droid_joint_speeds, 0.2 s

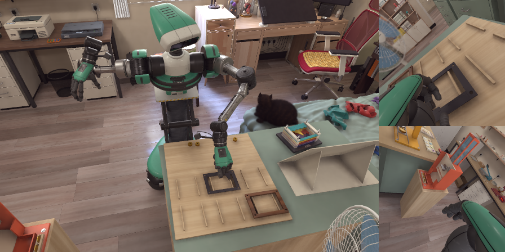R joints 131 102 -71 128 -100 115 -126, 327 -449 309, 0 0 -100, 76 -65 0, 96, tips 15 -12 123, 21 106 124, 4 106 125, -13 107 122, -28 104 102. L joints 109 26 -112 75 68 -51 62, 684 102 29, 0 0 -100, -100 1 0, 14, tips 18 -27 106, 18 -68 107, 6 -43 75, -10 -41 66, -22 -39 60. Torso joints 192. Base. Camera 1336 -154 925, -74 13 -66, 18 98 0

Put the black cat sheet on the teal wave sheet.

[0.00, -0.01, 0.00, 0.00, 0.00, 0.00, 0.01, 0.00, 0.000, 0.000, 0.000, 0.000, 0.000, 0.000, 0.000, 0.000, 0.000, 0.000, 0.000, 0.000, 0.000, 0.000, 0.000, 0.00, 0.00, 0.00, -0.01, 0.00, 0.00, -0.01, 0.86, 0.000, 0.000, 0.000, 0.000, 0.000, 0.000, 0.000, 0.000, 0.000, 0.000, 0.006, 0.000, 0.000, 0.000, 0.000, 0.000, 0.000, 0.000, 0.00]
